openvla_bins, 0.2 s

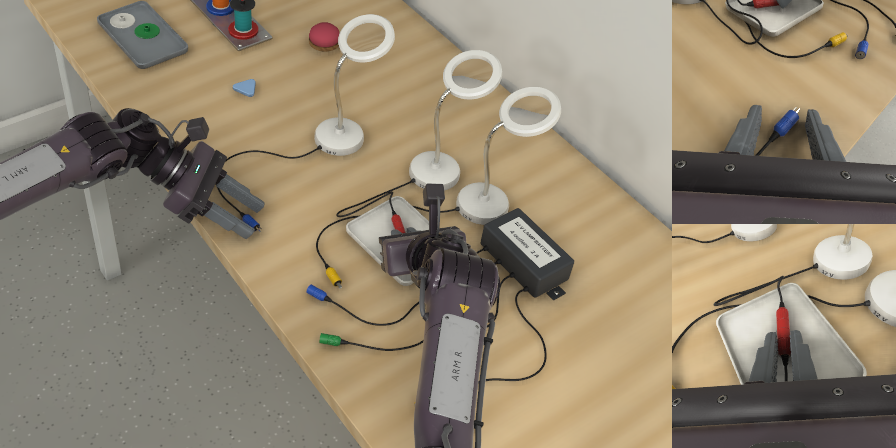R 100 19 1463, -20 -19 96, 97 -14 18, 13. L -128 -11 1486, 79 53 30, -23 71 -67, 45. Camera 1106, 4 -68 -74

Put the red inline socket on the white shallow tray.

128 128 128 128 128 128 62 127 128 128 128 128 128 11
